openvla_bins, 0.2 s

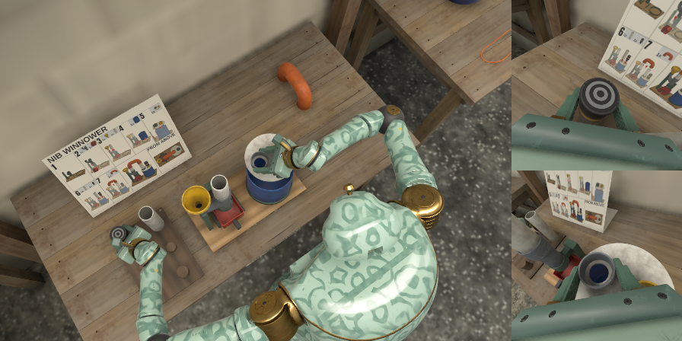R 15 -32 1351, -72 5 70, 26 -91 33, 59. L -456 218 1418, -68 -20 71, 53 -80 28, 55. Base. Camera 1495, 0 -33 -94

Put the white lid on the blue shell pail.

130 144 134 128 126 124 97 128 128 128 128 128 128 92 128 128 128
